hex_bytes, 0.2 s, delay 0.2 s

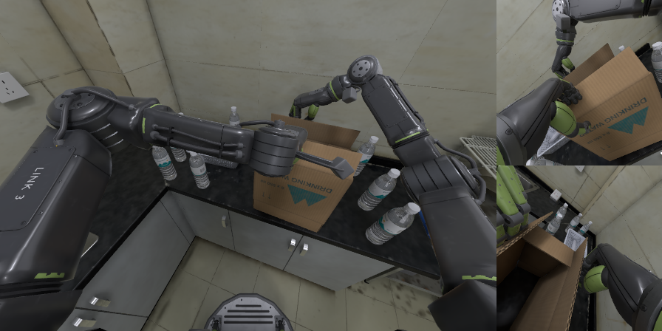R 170 311 505, -13 99 6, -90 -14 42, 0, tips 12 42 122, 21 49 125, 4 51 126, -12 50 122, -27 52 109. L 123 305 336, 16 93 33, -39 36 -84, 47, tips 15 -13 124, 21 -77 124, 5 -74 125, -12 -80 121, -27 -83 109. Base. Head 0 45. Camera 1442, 0 71 71, 100 0 0

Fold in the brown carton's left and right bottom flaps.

8078037FD8087FB807FF18008008008008008008008008008008008008008008007EE7EE8948008008006608008008008027E88027F47D6804800800800800800800800800800800800
